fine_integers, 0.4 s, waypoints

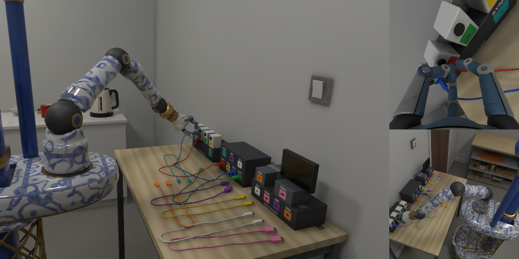R 669 332 93, 77 -2 -64, -64 2 -77, 7, tips 0 -5 142, 14 4 145, -14 4 145. Base. Camera 59 -1050 547, 38 88 -27, 92 -39 4
66926,33213,9256,-16770,17187,-8081,730,0,-540,14167,1428,434,14488,-1410,388,14481,0,0,0

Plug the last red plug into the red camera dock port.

65441,33085,9861,-15826,16040,-9116,2985,0,-2286,14633,2040,1125,14679,-2052,1078,14671,-22,1,5
